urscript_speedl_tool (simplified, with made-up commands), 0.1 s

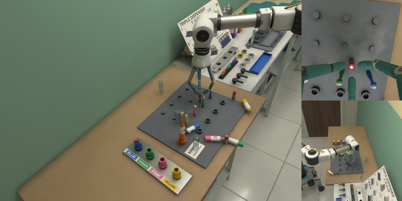R 154 680 787, 0 100 0, 90 0 43, 26, tips 0 -19 199, 17 10 200, -17 10 200. Base. Camera 1610, -8 67 74, 99 11 0

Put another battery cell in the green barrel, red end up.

speedl(in_tool([-0.003, -0.002, 0.032, 0.00, 0.00, -0.05]), a=5)
rq_move(217)
set_thumb([0.000, 0.000, 0.000])
set_index([0.000, 0.000, 0.000])
set_middle([0.000, 0.000, 0.000])
set_base([0.000, 0.000, 0.00])
